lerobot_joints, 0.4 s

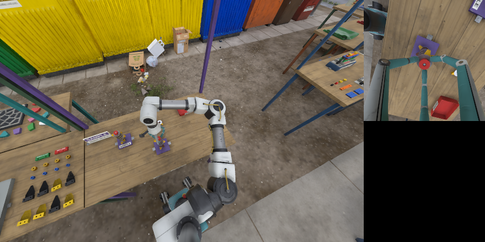R joints 108 34 -87 100 -78 98 -98, 487 -60 167, 0 0 -100, 96 -27 0, 35, tips 0 -24 199, 20 12 200, -21 12 200. Torso joints 281. Camera 120 -39 950, 45 -25 -86, -49 -87 0
{"j1.pos": 107.9, "j2.pos": 34.4, "j3.pos": -86.8, "j4.pos": 99.7, "j5.pos": -78.1, "j6.pos": 98.3, "j7.pos": -97.7, "grip.pos": 20, "thumb_x.pos": 0.0, "thumb_y.pos": -23.6, "thumb_z.pos": 199.2, "index_x.pos": 20.5, "index_y.pos": 12.1, "index_z.pos": 199.7, "middle_x.pos": -20.7, "middle_y.pos": 12.4, "middle_z.pos": 199.7, "t1.pos": 280.6}

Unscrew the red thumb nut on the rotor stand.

{"j1.pos": 110.0, "j2.pos": 34.7, "j3.pos": -90.3, "j4.pos": 100.0, "j5.pos": -76.7, "j6.pos": 95.7, "j7.pos": -36.0, "grip.pos": 20, "thumb_x.pos": 0.0, "thumb_y.pos": -23.2, "thumb_z.pos": 199.1, "index_x.pos": 21.3, "index_y.pos": 12.0, "index_z.pos": 199.7, "middle_x.pos": -20.9, "middle_y.pos": 12.5, "middle_z.pos": 199.6, "t1.pos": 284.4}
